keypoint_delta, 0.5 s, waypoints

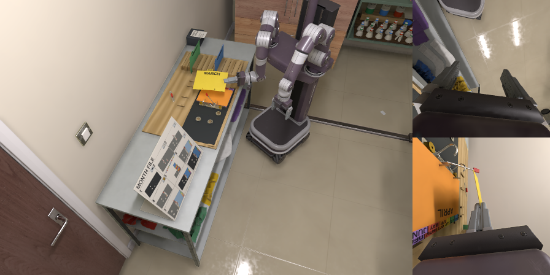R 39 1352 1404, -99 2 -15, 1 -98 -20, 1. L 351 1369 1143, 0 100 0, 65 0 -76, 94. Base. Camera 1482, -5 81 58, 100 6 0

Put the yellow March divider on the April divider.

R528544463500507527498515533 L499500501501500498501501498 B500500500
